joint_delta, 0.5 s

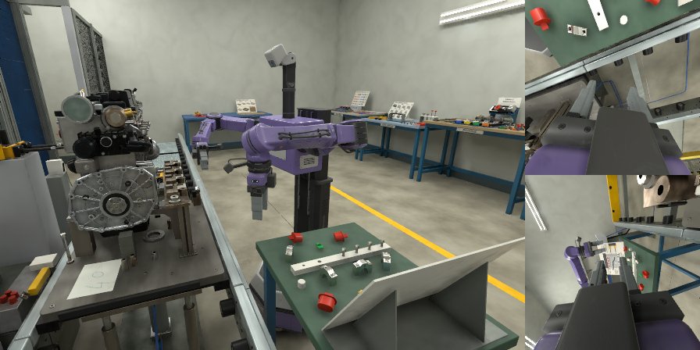R joints 103 48 71 112 -3 -17 9, 503 31 277, 21 94 -25, -1 -26 -97, 26. L joints 146 72 36 87 69 111 -70, 485 499 241, 0 0 -100, 66 75 0, 59. Torso joints 666. Base. Camera 833 1157 587, -46 -84 -30, -88 48 -2

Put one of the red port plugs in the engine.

R261403685529412760333500 L471604471415445445771500 B500500500
